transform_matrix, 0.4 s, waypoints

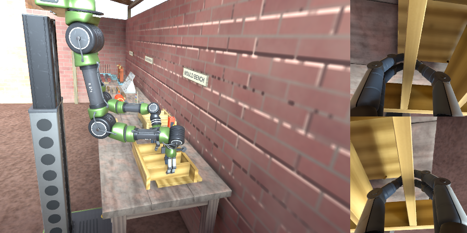R 457 -310 120, 0 0 -100, 1 -100 0, 11, tips 0 -14 144, 12 15 146, -12 15 146. L 454 -55 122, 0 0 -100, 1 -100 0, 11, tips 0 14 144, 12 -14 146, -12 -14 147. Base. Camera 105 -1248 745, 34 89 -31, 94 -33 8
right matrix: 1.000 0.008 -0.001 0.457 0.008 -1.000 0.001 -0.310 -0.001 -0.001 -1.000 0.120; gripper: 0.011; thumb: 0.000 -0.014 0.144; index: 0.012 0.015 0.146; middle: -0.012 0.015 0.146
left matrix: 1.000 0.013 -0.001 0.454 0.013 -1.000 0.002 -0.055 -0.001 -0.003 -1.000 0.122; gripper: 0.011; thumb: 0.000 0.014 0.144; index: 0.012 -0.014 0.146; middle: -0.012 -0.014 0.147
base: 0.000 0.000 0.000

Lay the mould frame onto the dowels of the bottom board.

right matrix: 1.000 0.008 -0.001 0.457 0.008 -1.000 0.002 -0.309 -0.001 -0.002 -1.000 0.123; gripper: 0.000; thumb: 0.000 0.014 0.129; index: 0.012 -0.013 0.131; middle: -0.012 -0.013 0.131
left matrix: 1.000 0.015 0.000 0.454 0.015 -1.000 0.000 -0.056 0.000 0.000 -1.000 0.124; gripper: 0.000; thumb: 0.000 -0.014 0.128; index: 0.012 0.014 0.131; middle: -0.012 0.014 0.132
base: 0.009 0.000 -0.002
